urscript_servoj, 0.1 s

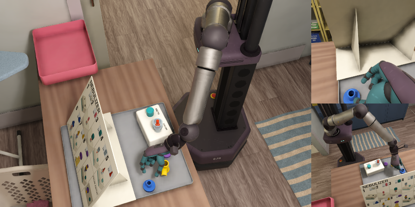R joints -70 67 -7 65 117 -37 -26, 444 603 83, 22 49 -84, 91 -42 -1, 21, tips 15 22 124, 15 72 125, 6 43 74, -10 40 66, -21 39 59. Torso joints 734. Base. Camera 488 1184 1345, -7 -58 -81, -99 13 -1
servoj([-1.2297, 1.1710, -0.1172, 1.1368, 2.0471, -0.6518, -0.4600])
rq_move(199)
set_thumb([0.015, 0.022, 0.124])
set_index([0.015, 0.072, 0.125])
set_middle([0.006, 0.043, 0.074])
set_ring([-0.010, 0.040, 0.066])
set_little([-0.021, 0.039, 0.059])
set_torso([0.734])
set_base([0.000, 0.000, 0.0000])

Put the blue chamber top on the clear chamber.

servoj([-1.2205, 1.2497, -0.1057, 1.0464, 2.0527, -0.6639, -0.4710])
rq_move(201)
set_index([0.015, 0.073, 0.125])
set_middle([0.006, 0.044, 0.074])
set_base([0.000, 0.000, 0.0001])
